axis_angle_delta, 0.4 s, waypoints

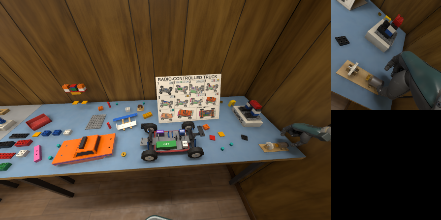R 580 -544 890, 3 2 -100, 96 28 3, 28, tips 15 17 124, 15 77 125, 6 44 75, -10 40 66, -21 39 59. Base. Camera 135 11 1391, 72 16 -67, 21 -98 0

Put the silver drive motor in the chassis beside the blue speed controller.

position: 0.2 -0.9 -1.3; rotation: -0.54 -0.83 0.16 0.5; gripper: 2.8; thumb: 0.0 0.1 0.0; index: 0.0 0.0 0.0; middle: 0.0 0.0 0.0; ring: 0.0 0.0 0.0; little: 0.0 0.0 0.1
base: 0.0 0.0 0.0
